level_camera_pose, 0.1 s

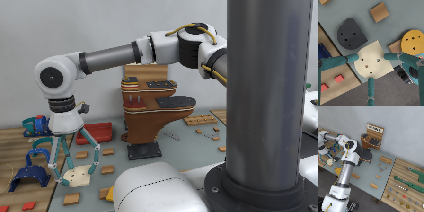R -242 401 471, 0 100 0, 66 0 -75, 63, tips 0 -37 199, 33 19 199, -33 19 199. Base. Camera 485, 0 38 93, 100 0 0
R439600368500600500566500425063t500500500i500500500m500500500 B500500500

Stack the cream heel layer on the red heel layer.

R446588376500600500566500425048t500510498i487492497m513493497
